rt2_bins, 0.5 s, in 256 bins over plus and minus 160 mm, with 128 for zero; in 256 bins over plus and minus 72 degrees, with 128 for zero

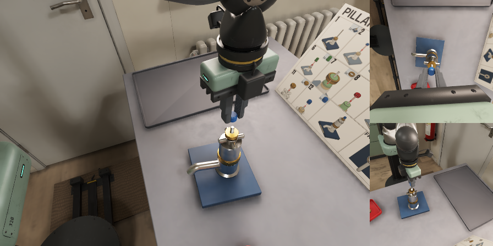R 673 -53 228, 0 0 -100, 100 9 0, 18. Base. Camera 527 -292 530, 13 63 -76, 95 -31 -9

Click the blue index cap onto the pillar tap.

0 129 125 117 128 128 128 255 128 128 128
